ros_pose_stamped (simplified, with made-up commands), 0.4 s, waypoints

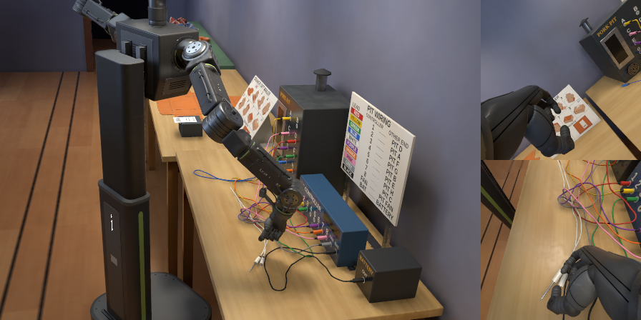R 11 -595 84, -66 3 -75, 67 49 -56, 13, tips 14 21 91, 14 58 92, 5 36 62, -8 34 55, -18 33 50. L 400 298 354, 29 -17 -94, -82 47 -34, 13, tips 14 -22 90, 14 -58 92, 5 -37 62, -8 -34 55, -18 -33 50. Base. Camera -1005 -1518 994, 64 65 -42, 73 -68 5
right_pose: {position: {x: 0.0112, y: -0.5951, z: 0.0839}, orientation: {x: -0.476, y: -0.806, z: 0.165, w: 0.309}}
right_gripper: {position: 0.0133}
right_thumb: {thumb_x: 0.0145, thumb_y: 0.0213, thumb_z: 0.0908}
right_index: {index_x: 0.0145, index_y: 0.0579, index_z: 0.0919}
right_middle: {middle_x: 0.0054, middle_y: 0.0364, middle_z: 0.0625}
right_ring: {ring_x: -0.0082, ring_y: 0.0342, ring_z: 0.0550}
right_little: {little_x: -0.0182, little_y: 0.0328, little_z: 0.0504}
left_pose: {position: {x: 0.3998, y: 0.2976, z: 0.3536}, orientation: {x: -0.492, y: 0.854, z: -0.148, w: 0.085}}
left_gripper: {position: 0.0131}
left_thumb: {thumb_x: 0.0143, thumb_y: -0.0215, thumb_z: 0.0905}
left_index: {index_x: 0.0143, index_y: -0.0576, index_z: 0.0916}
left_middle: {middle_x: 0.0054, middle_y: -0.0367, middle_z: 0.0622}
left_ring: {ring_x: -0.0080, ring_y: -0.0340, ring_z: 0.0551}
left_little: {little_x: -0.0178, little_y: -0.0329, little_z: 0.0503}
base: {forward: 0.0000, left: 0.0000, turn_left: 0.000}

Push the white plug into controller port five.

right_pose: {position: {x: -0.0096, y: -0.5751, z: 0.0746}, orientation: {x: -0.240, y: -0.911, z: 0.166, w: 0.291}}
right_gripper: {position: 0.0135}
right_thumb: {thumb_x: 0.0146, thumb_y: 0.0211, thumb_z: 0.0908}
right_middle: {middle_x: 0.0054, middle_y: 0.0364, middle_z: 0.0626}
right_ring: {ring_x: -0.0082, ring_y: 0.0342, ring_z: 0.0551}
right_little: {little_x: -0.0180, little_y: 0.0328, little_z: 0.0504}
left_pose: {position: {x: 0.4001, y: 0.2974, z: 0.3536}, orientation: {x: -0.492, y: 0.853, z: -0.149, w: 0.085}}
left_gripper: {position: 0.0134}
left_thumb: {thumb_x: 0.0144, thumb_y: -0.0214, thumb_z: 0.0905}
left_index: {index_x: 0.0143, index_y: -0.0579, index_z: 0.0916}
left_middle: {middle_x: 0.0054, middle_y: -0.0364, middle_z: 0.0620}
left_ring: {ring_x: -0.0080, ring_y: -0.0339, ring_z: 0.0548}
left_little: {little_x: -0.0177, little_y: -0.0330, little_z: 0.0503}
base: {forward: 0.0001, left: 0.0000, turn_left: 0.001}
